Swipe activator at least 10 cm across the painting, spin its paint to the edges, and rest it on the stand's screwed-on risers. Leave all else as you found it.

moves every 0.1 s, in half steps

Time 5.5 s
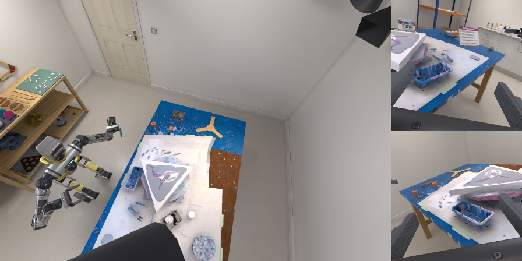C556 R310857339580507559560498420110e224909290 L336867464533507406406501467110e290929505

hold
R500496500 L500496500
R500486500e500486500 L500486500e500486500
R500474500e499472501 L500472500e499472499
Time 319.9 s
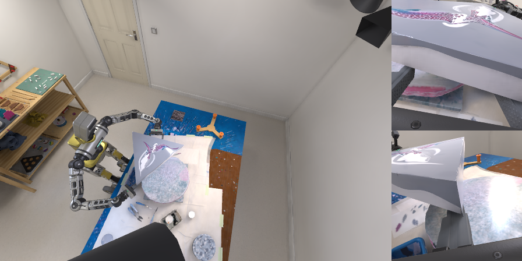C556 R410872365563516576577494437000e304870318 L431873461498524403400505503110e366871542

R492448526500498500500 L484446529500498497500e485468530
R494446527499498499500 L484448529
R494446527499498499500 L487446529499498499500
R493446529500496500500 L487446529499498499500
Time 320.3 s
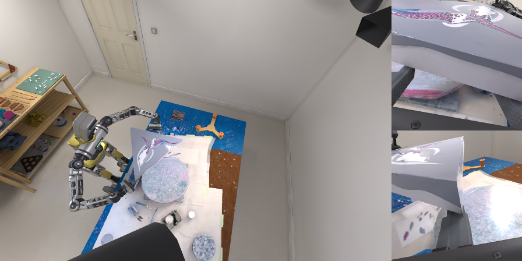C556 R409861371562516577578493438000e305866317 L428861467499524403400505502110e363865548

R493446529 L487446529500498497500
R493446529500498497500 L487444529500498497500
R493448529500498497500 L487444529
R492448526 L485448527499496499500
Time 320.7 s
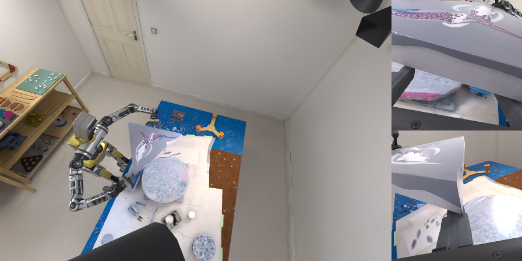C556 R408849377561516578579492440000e307862316 L425850474501524403400506501110e361859552

R494456521499498499500 L488456522
R495468517 L492468517498498496500
R497482509 L496482510
hold
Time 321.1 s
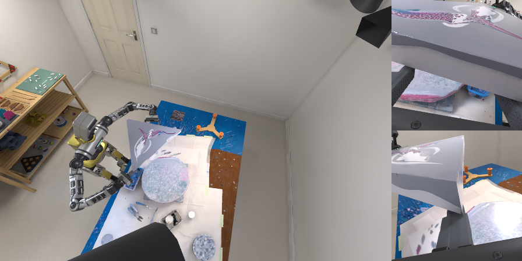C556 R407842381560516578580492440000e309859316 L423843478503523403400507499110e358856554

L500498500500500500500
R500500500501500499500
hold
hold
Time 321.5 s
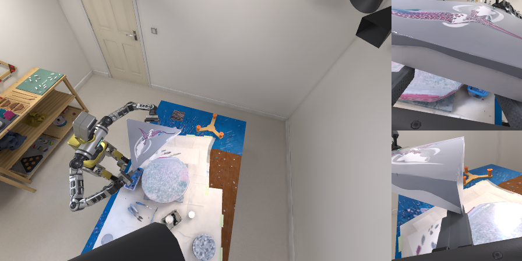C556 R407842381560515578580492440000e309859316 L423843478502524403400507499110e359856554

R499498499
B499500499
B499500496
L497496500 B499500494
B498500492
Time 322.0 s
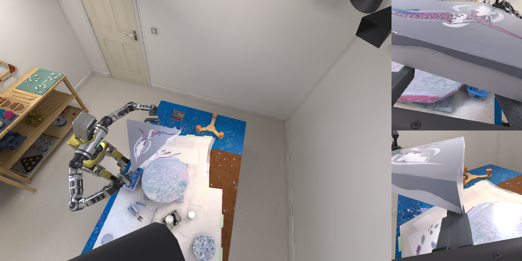C556 R406842380561515578579492440000e308859316 L423843476502523403400507500110e359856554

B497500490
B497500488
B496500486
B496500485
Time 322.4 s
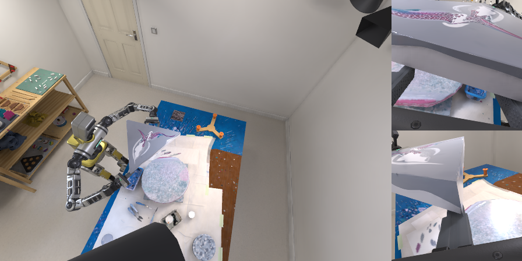C556 R402842376564515576577492437000e302859316 L423843472498523403400507504110e362856552

B496500484
B496500484
B495500483
B495500483
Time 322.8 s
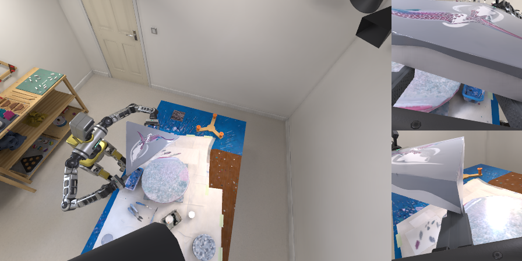C556 R397842371567515572574492433000e294859316 L422843466493523403401507509110e365856548

B496500484
B497500485
B497500486
B496500488
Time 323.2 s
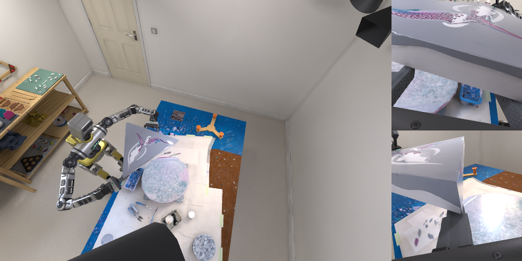C556 R392842367571515569571492430000e286859316 L422843460489523403401507513110e369856545

B497500489
B498500491
B498500493
B499500496
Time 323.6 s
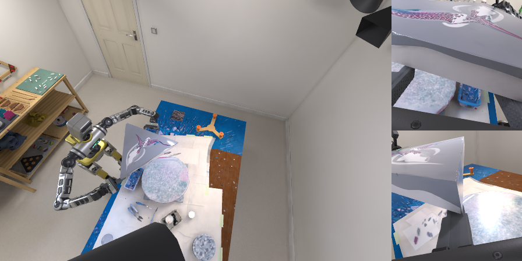C556 R388842364573515567568492428000e281859317 L421843457486523404402507516110e370856543

L499496501
B500500499
B499500497
B498500494
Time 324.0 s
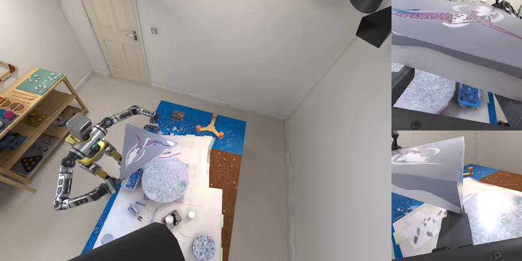C556 R388842364573515567568492427000e280859317 L421843456485523404402507517110e371856543

B498500492
B497500490
B497500488
B496500487
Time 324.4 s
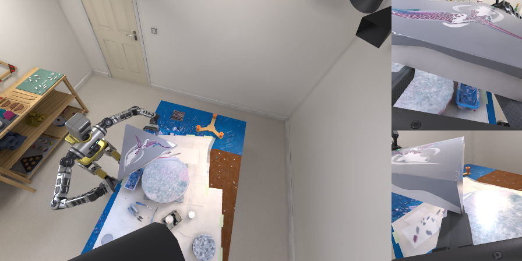C556 R384842361575515564566492425000e275859318 L420843452482523404402507520110e373856541

B496500485
B496500484
B496500484
B496500484
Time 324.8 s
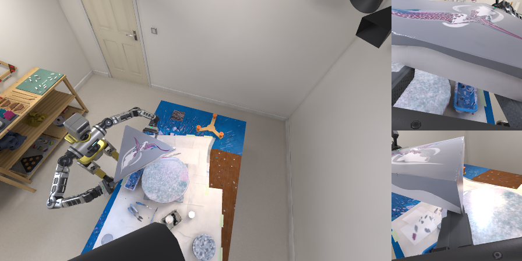C556 R378842357578515561562492422000e268859319 L419843447478523405403507524110e376856537

B496501483
B496501484
B496500485
B496500486
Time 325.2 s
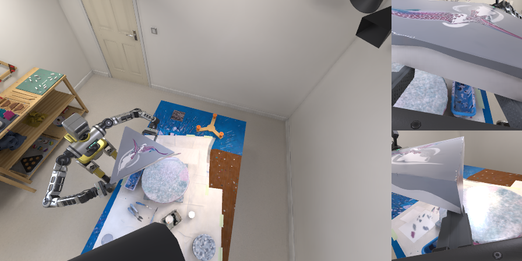C556 R372842354581515557558492419000e260859321 L417843441473523407405507529110e379856534

B496500488
B497500490
B498500492
B499500494
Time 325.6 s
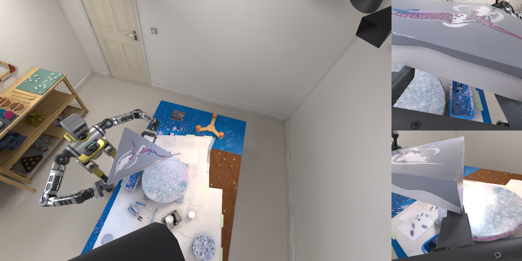C556 R368842352583515554556492417000e255859323 L416843437470523407406507532110e380856531

B499500496
hold
B500500498
B499500496
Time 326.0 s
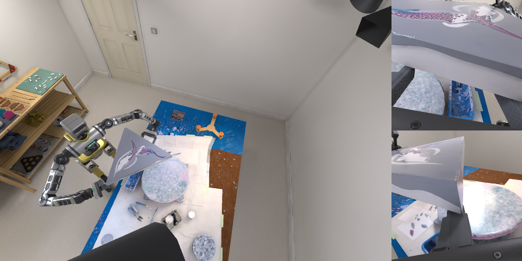C556 R367842351583515553555492417000e253859323 L415843436469523408406507533110e381856530

B498500494
B498500492
B497500490
B497500487
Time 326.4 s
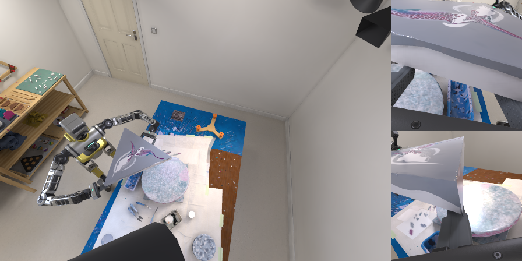C556 R364842350584515551553492416000e250859324 L414843434467523409407507535110e382856528

B496500486
B496500485
B496500484
B496500483
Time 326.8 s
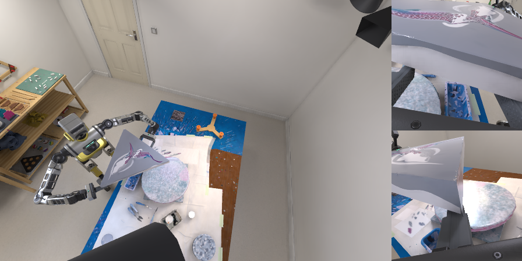C556 R358842347587515547549492413000e243859327 L412843428463523410408507540110e384856525

B496500483
B496500484
B496500485
B496500486
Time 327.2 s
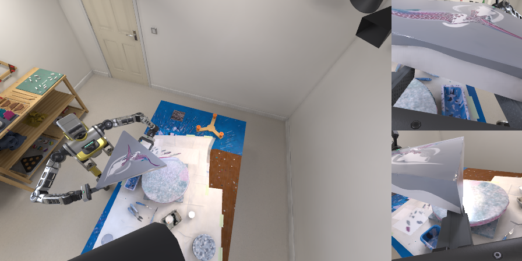C556 R351842344589515543544492411000e235859330 L409843423458523412411507544110e386856520

B496500487
B497500488
B497500490
B498500492
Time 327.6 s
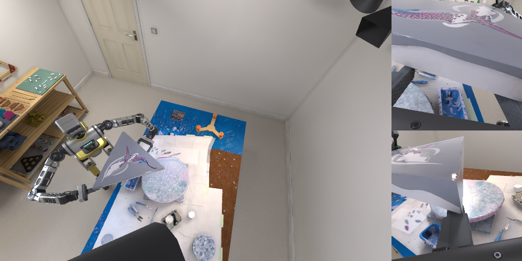C556 R346842342591515540541492409000e230859332 L407843419455523414412507547110e388856517

B499500494
hold
hold
B499500498
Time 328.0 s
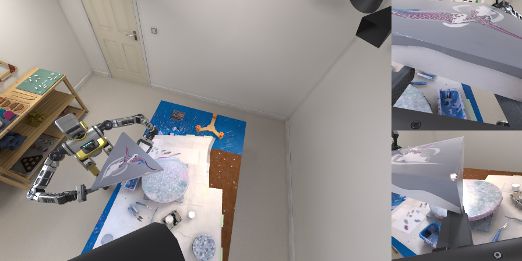C556 R345842342591515539540492409000e228859333 L407843418454523414413507548110e388856516

B498500495
B498500493
B498500491
B497500489
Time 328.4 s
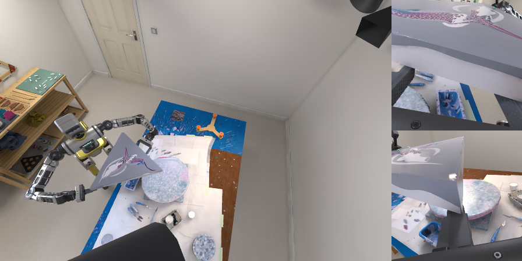C556 R342842341592515537538492408000e225859335 L405843416453523415414507550110e389856515

B496500487
B496500486
B496500484
B496500484
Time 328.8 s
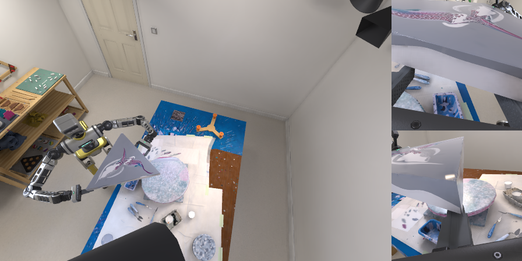C556 R336842339593515533534492406000e219859338 L402843411449523417416507554110e390856511

B496500484
B496500484
B496500483
B496500484
